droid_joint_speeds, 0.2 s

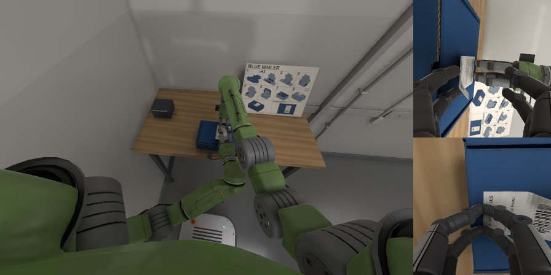R joints -19 32 44 27 46 -130 -114, 618 -15 961, 0 -1 -100, -100 0 0, 0, tips 18 -4 145, 18 5 145, -18 5 145, -18 -5 145. L joints -55 -25 45 84 -44 -87 -84, 504 -16 1000, 94 21 -26, 25 7 97, 63, tips 19 40 147, 18 -39 146, -18 -41 148, -18 40 147. Torso joints 738. Base. Head 8 56. Camera 103 10 1573, 55 8 -83, 14 -99 0

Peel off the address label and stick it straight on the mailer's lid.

[0.00, 0.04, -0.04, -0.01, -0.01, 0.02, -0.02, 1.00, 0.000, 0.000, 0.000, 0.000, 0.000, 0.000, 0.000, 0.000, 0.000, 0.000, 0.000, 0.000, -0.08, -0.05, 0.00, 0.03, 0.01, -0.09, 0.07, 0.47, 0.000, 0.000, 0.000, 0.000, 0.000, 0.000, 0.000, 0.005, -0.001, 0.000, 0.000, 0.000, 0.000, 0.000, 0.000, 0.00, 0.00, 0.00]
